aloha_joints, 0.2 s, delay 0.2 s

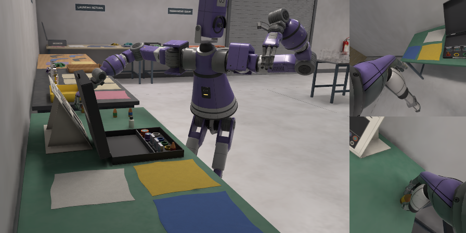R joints 107 117 -110 88 82 -26 20, 242 -697 29, 0 0 -100, 76 -66 0, 20, tips 15 29 124, 24 63 125, 6 64 126, -10 40 66. L joints 40 91 37 121 98 -102 32, 351 364 383, 0 0 -100, -100 0 0, 96, tips 15 12 123, 21 -106 124, 4 -106 125, -13 -107 122. Torso joints 435. Base. Camera 1854 599 556, -88 -38 -27, -41 91 3
[0.694, 1.587, 0.640, 2.109, 1.710, -1.772, 0.559, 1.00, 0.015, 0.012, 0.123, 0.021, -0.106, 0.124, 0.004, -0.106, 0.125, -0.013, -0.107, 0.122, 1.864, 2.034, -1.927, 1.532, 1.435, -0.456, 0.353, 0.21, 0.015, 0.029, 0.124, 0.024, 0.063, 0.125, 0.006, 0.064, 0.126, -0.010, 0.040, 0.066, 0.435, 0.000, 0.000, 0.000]

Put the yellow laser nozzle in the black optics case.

[0.694, 1.587, 0.640, 2.109, 1.710, -1.772, 0.559, 1.00, 0.015, 0.012, 0.123, 0.021, -0.106, 0.124, 0.004, -0.106, 0.125, -0.013, -0.107, 0.122, 1.864, 2.034, -1.927, 1.532, 1.435, -0.456, 0.353, 0.04, 0.015, 0.038, 0.123, 0.023, 0.059, 0.125, 0.006, 0.059, 0.124, -0.010, 0.040, 0.064, 0.435, 0.000, 0.000, 0.000]
